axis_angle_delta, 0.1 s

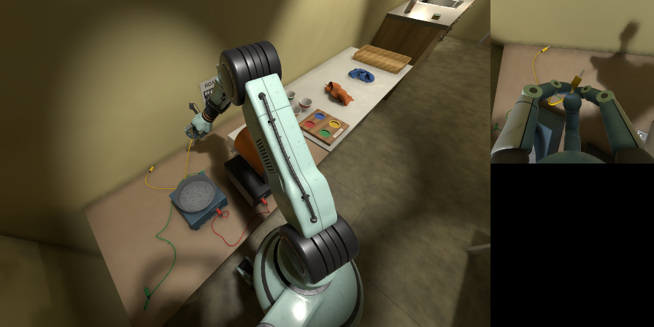R 630 -54 172, 43 46 -78, -23 -78 -59, 11, tips 0 -10 141, -1 10 143, 18 -10 95. Base. Camera 25 161 772, 42 -40 -82, -68 -73 0

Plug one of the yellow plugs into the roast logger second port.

position: 0.1 0.0 0.0; gripper: 0.0; thumb: 0.0 1.0 -0.6; index: -0.4 -1.6 -0.6; middle: 0.0 0.0 0.1
base: -1.3 -2.9 0.0
